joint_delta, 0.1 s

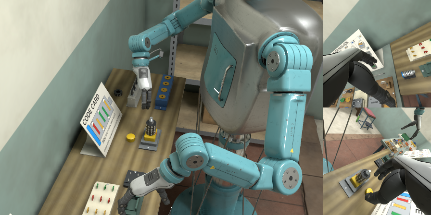R joints 27 43 -44 116 69 -69 -37, 346 -128 958, 1 0 -100, 11 99 0, 50, tips 15 14 124, 21 80 126, 4 79 125. L joints 12 37 9 112 37 -84 6, 457 396 1030, 0 0 -100, -100 0 0, 96, tips 15 12 123, 21 -106 124, 4 -106 125. Torso joints 431. Base. Camera 589 965 1833, -21 -75 -63, -97 24 5

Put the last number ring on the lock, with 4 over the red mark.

R477575553487569525465501t500499500i500501500m500500500 L500500500500500500500500 B500500500
